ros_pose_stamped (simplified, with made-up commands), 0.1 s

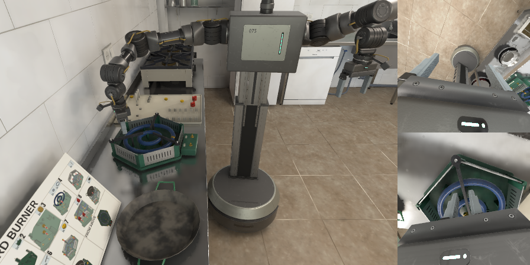R 417 -665 145, 0 0 -100, -85 -52 0, 24. L 417 324 383, 0 0 -100, 38 -93 0, 110. Base. Camera 1391 -182 790, -83 -10 -54, -11 99 -1
right_pose: {position: {x: 0.4167, y: -0.6646, z: 0.1454}, orientation: {x: 0.872, y: -0.489, z: -0.001, w: 0.000}}
right_gripper: {position: 0.0244}
left_pose: {position: {x: 0.4170, y: 0.3236, z: 0.3833}, orientation: {x: 0.981, y: 0.192, z: -0.001, w: 0.000}}
left_gripper: {position: 0.1100}
base: {forward: 0.0000, left: 0.0000, turn_left: 0.000}

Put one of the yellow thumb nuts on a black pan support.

right_pose: {position: {x: 0.4121, y: -0.6569, z: 0.1462}, orientation: {x: 0.872, y: -0.489, z: -0.003, w: 0.000}}
left_pose: {position: {x: 0.4175, y: 0.3233, z: 0.3833}, orientation: {x: 0.981, y: 0.192, z: -0.001, w: 0.000}}
